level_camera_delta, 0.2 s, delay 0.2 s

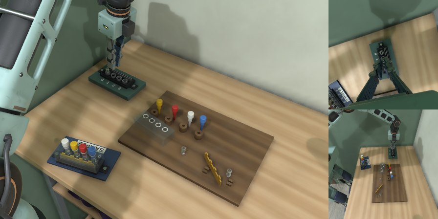R -138 587 825, -15 98 10, 57 0 82, 9. Base. Camera 676, 2 69 72, 100 -3 0

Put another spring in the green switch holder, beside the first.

R497503501500500500491 B500500500
